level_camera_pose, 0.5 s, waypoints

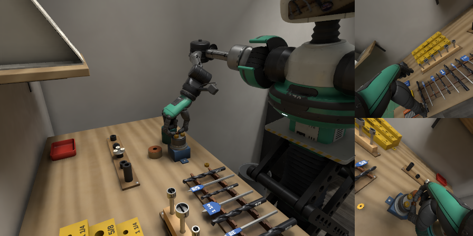R -12 314 629, 1 100 0, -89 1 -46, 2, tips 18 34 106, 19 58 107, 6 44 68, -10 40 61, -21 40 55. L 257 145 174, 0 100 0, 90 0 45, 96, tips 15 12 123, 21 -106 124, 4 -106 125, -13 -107 122, -28 -104 102. Base. Camera 1247, -1 37 93, 100 2 0
R497578407501600500411501454002t500500500i500500500m500500500r500500500l500500500 L564536294500600500590500545096t500500500i500500500m500500500r500500500l500500500 B500500500

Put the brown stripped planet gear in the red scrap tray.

R497575407501600500411501454000t500501499i500498499m500501498r500501499l500500499
